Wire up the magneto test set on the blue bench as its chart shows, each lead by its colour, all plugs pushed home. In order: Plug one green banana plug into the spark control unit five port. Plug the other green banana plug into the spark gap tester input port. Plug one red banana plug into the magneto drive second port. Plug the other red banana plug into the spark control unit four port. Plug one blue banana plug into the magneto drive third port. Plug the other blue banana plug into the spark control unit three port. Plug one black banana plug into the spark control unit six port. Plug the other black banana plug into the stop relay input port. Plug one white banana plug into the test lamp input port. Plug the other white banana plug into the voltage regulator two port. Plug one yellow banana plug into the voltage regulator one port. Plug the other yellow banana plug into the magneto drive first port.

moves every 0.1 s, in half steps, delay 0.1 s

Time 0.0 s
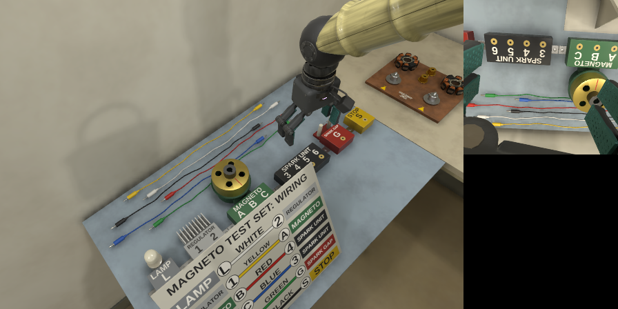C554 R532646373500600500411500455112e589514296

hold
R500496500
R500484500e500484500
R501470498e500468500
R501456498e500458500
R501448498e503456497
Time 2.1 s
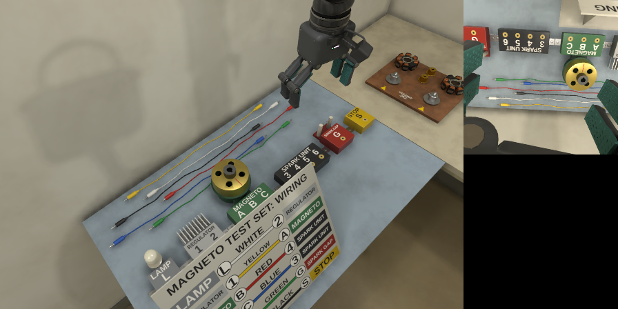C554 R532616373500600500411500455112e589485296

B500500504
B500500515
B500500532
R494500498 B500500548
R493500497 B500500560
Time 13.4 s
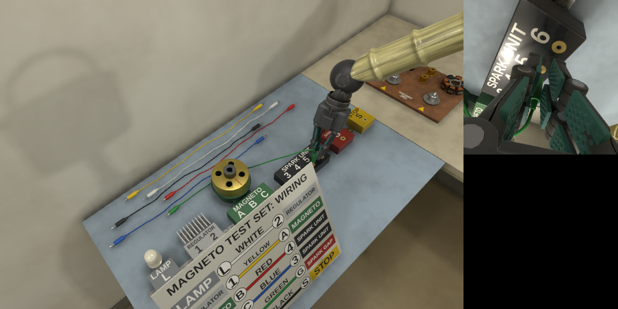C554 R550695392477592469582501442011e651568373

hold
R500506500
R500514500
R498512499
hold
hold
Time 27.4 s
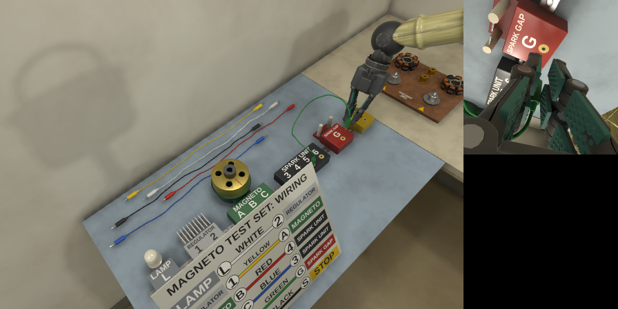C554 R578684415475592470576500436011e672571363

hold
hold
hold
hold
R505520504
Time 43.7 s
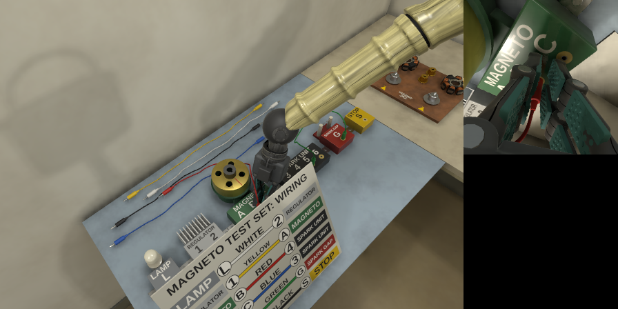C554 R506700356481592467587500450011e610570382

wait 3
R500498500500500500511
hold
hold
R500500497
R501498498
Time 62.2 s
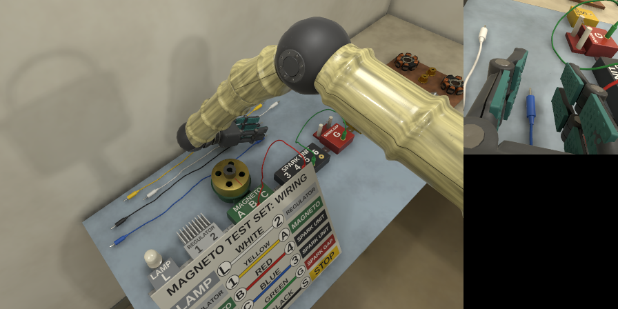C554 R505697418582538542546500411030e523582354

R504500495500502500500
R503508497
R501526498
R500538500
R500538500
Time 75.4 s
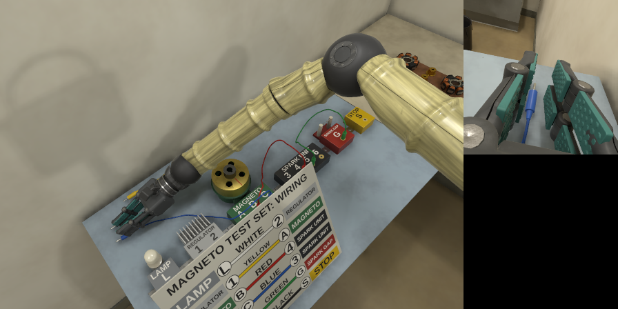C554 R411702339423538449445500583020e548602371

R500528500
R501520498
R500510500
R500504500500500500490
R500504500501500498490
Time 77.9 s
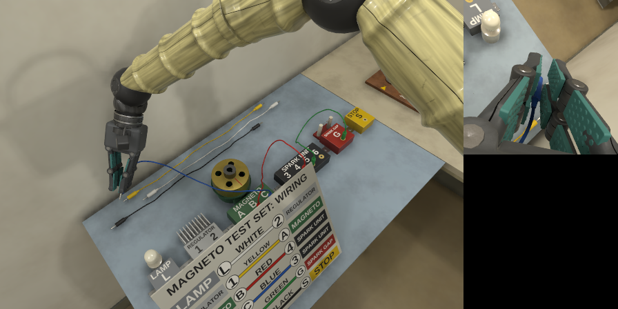C554 R420660352476581446403481514011e528550347

R560412566544432515500e539426483
R566420571542430518500e557434500
R572432579535430523500e571446517
R578442581530428524500e584458530
R583458582524428525500
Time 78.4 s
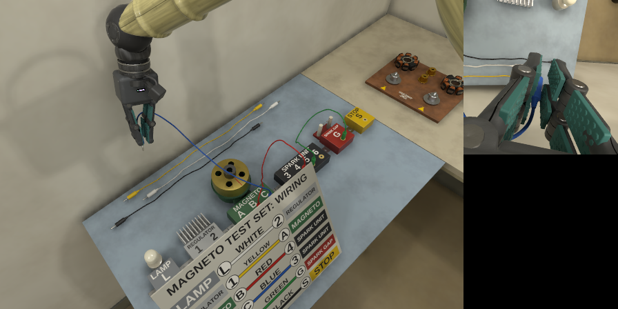C554 R438638372487594469421472446011e541530344

R586470585520428526500
R590484586514426527500
R591490584510424526500
R593496583508422525500
R593496583506422521500
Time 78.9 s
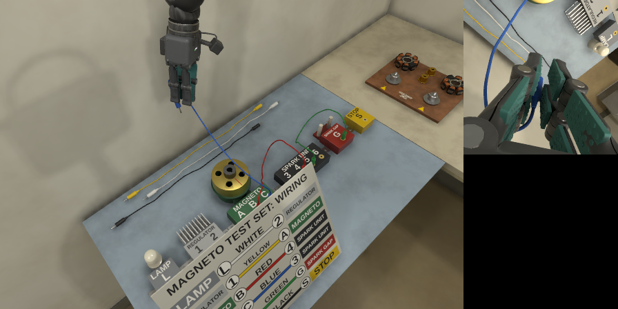C554 R462633394483595473482470406011e569530358

R596502575505420519500
R599512565503418518500
R605528542502414517500e580556541
R608544516502414517500
R601560487500414516500
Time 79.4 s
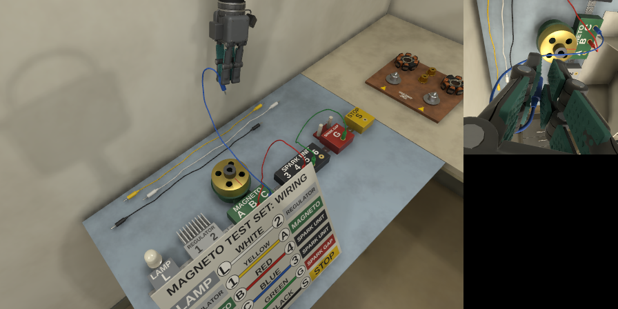C554 R489637410490593465557477421011e592544372

R593568462500410516500
R579576443500408516500
R571578434499410514500e551542516
R567584433496410515500
R564586434494412513500
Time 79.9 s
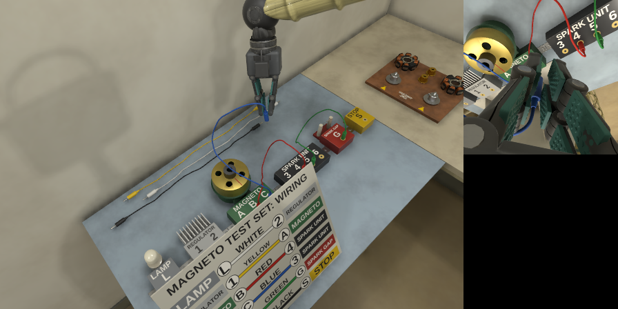C554 R512656398507593464599489490011e611555377

R556586434496426512500
R547584435495442509500
R537574445495462506500e517534508
R527560455497480503500e512530507
R518542468
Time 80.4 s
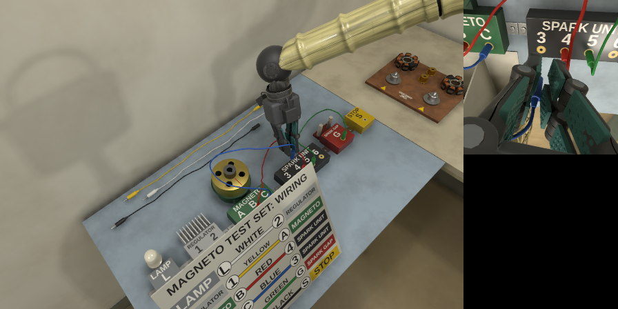C554 R526678382518592466590498544011e618565380

R509524482
R503510490
R501502496500500500500
hold
hold
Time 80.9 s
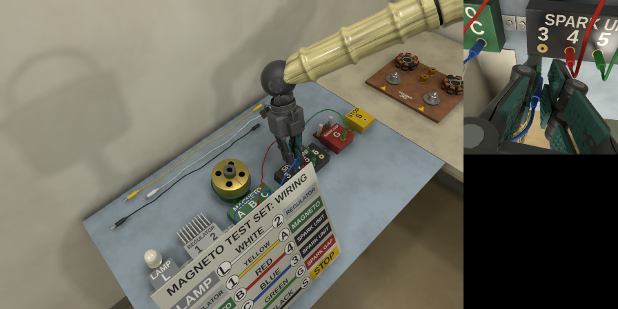C554 R528683379518592467589499545011e619567380

R498500499
hold
hold
hold
hold
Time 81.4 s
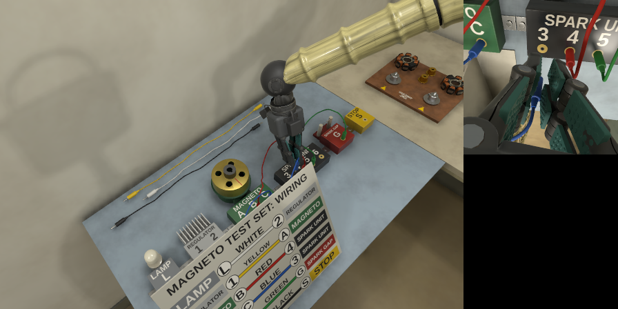C554 R527683379518592466589499545011e619567380

hold
hold
R498514499
R498532499
R500540500
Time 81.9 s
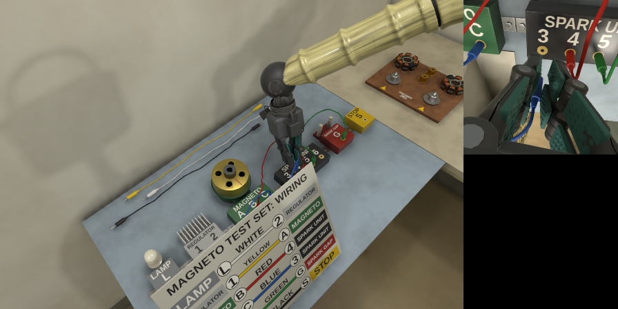C554 R527686379519592466589499545011e618568380

R500536500
R500530497
R498522499
R498520499
R501520498
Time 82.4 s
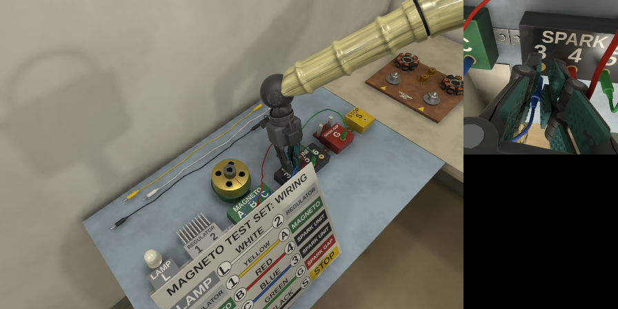C554 R527694379519592466589499545011e615571382

R501512498
hold
hold
R500508500
R500514500
R500520500
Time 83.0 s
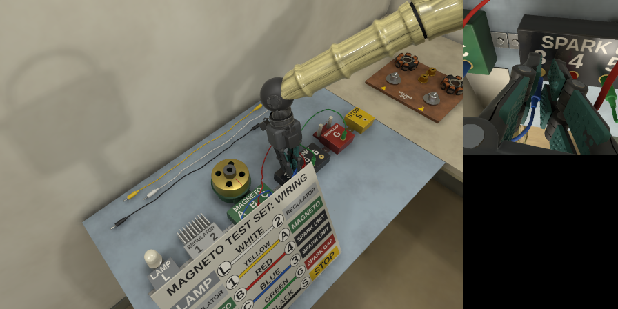C554 R527696379519592466589499545011e613573382

R500520500
R501522498e500516503
R501524498
hold
hold
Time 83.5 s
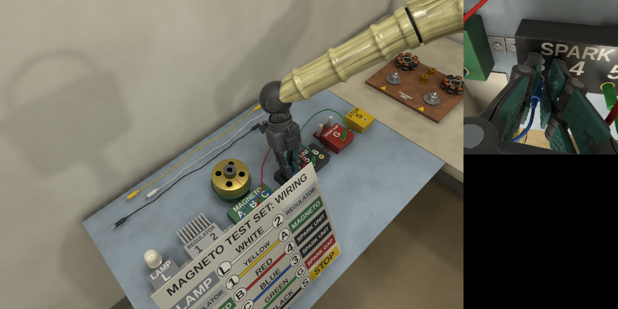C554 R527699379519592465589499546011e612575382

R500506500
R500498500
R500496500
hold
R500496500
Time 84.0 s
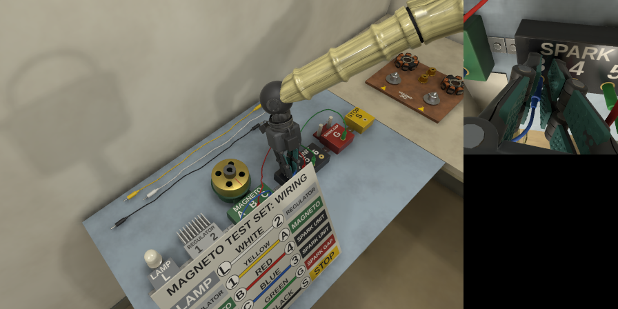C554 R527699379518592466589499545011e613574382

hold
R498498499
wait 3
R500500500500500500511
hold
hold
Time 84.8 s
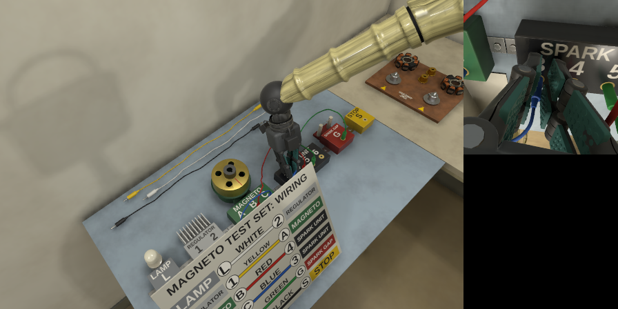C554 R527699379518592467589499546012e613574382

hold
R500498497
R499490502
R496480505
R493462512
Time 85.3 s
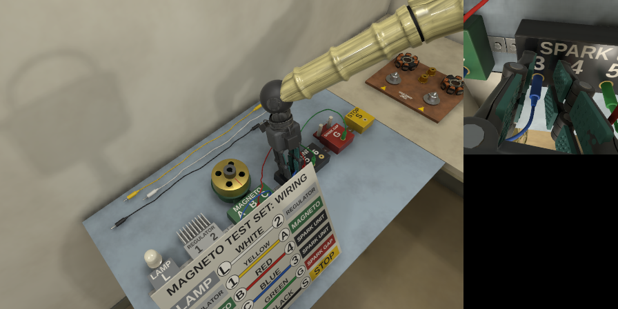C554 R527698379518592467589499545022e613574382

R489448517500500500522
R487434523504504498500
R486428527511512493500e503462490
R485426531526526487500
R487432538540538479500
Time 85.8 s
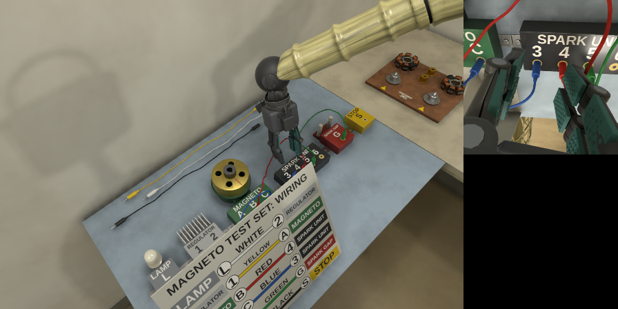C554 R524682385519594471592494539044e614567380

R485448550548546472500
R482470563551548469500e411438477
R479490573551544469500
R478504578550538471500
R475508578553534476500
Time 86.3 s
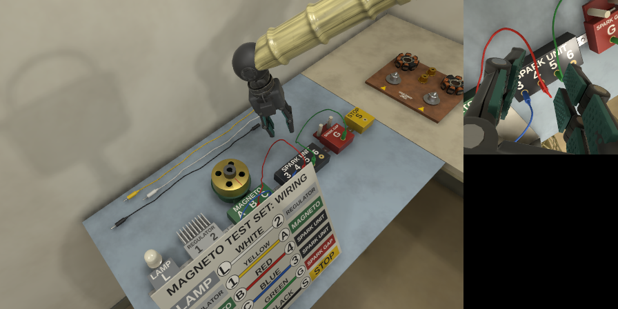C554 R520673402537593501592463491044e597550375

R472510575558530483500e386492472
R474512574561526488500e390500470
R473516571563522489500e387508468
R473520565567520490500e380520464
R472528554570520490500e374538462
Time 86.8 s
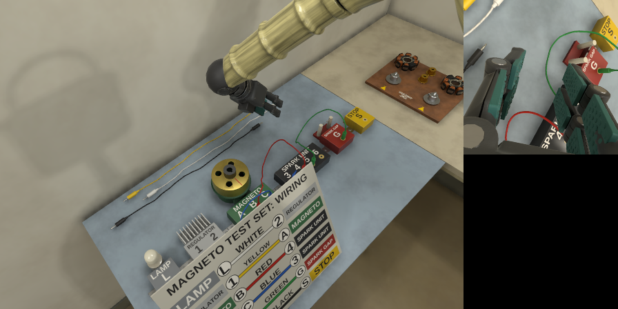C554 R514676422554576535579468448044e566548367

R470536543566518489500
R470544537561518488500
R470554527553516489500
R470560514540514489500e416604473
R475558505523508493500e443592485
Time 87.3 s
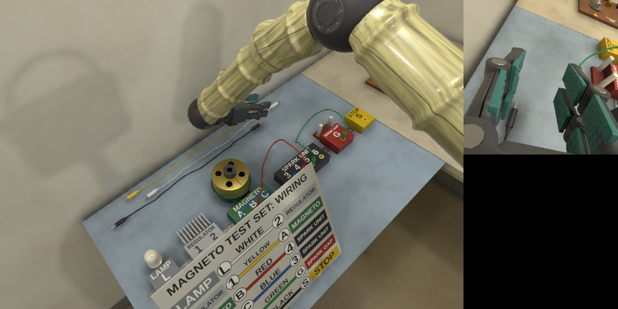C554 R506687432569545557565495425044e535565358

R480552499513502497500e466568491
R486536499
R491522498
R496510499
hold
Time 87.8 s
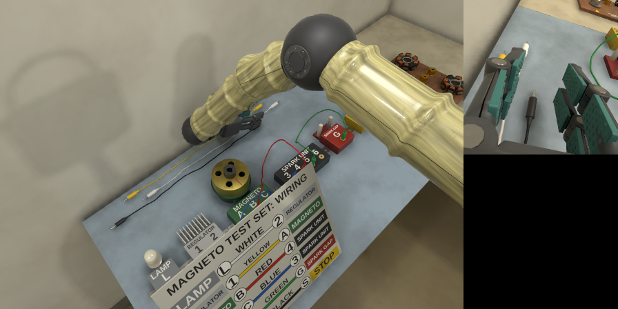C554 R502697432571538559563500423044e526582356

hold
hold
R503518497500500500476
R504538495
R503544497
R501538498
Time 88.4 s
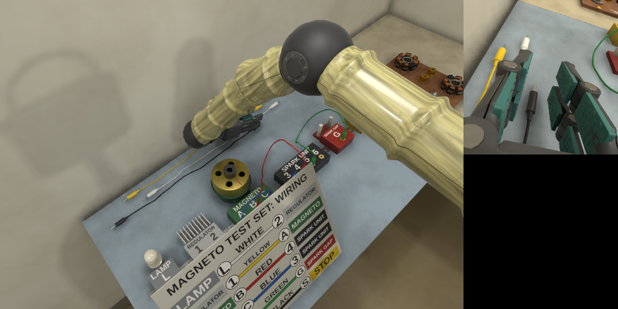C554 R502701432571538559564500423021e525585356

R500528497500498500500
R500520497
R500510500
Re508504506
R500504500499500502490
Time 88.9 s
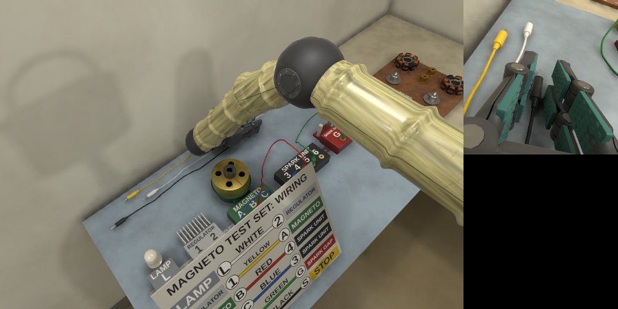C554 R502707432571538559564500423020e523591355

R502504501499500502490
R500504500500500500490
R500502500500500500488
hold
hold
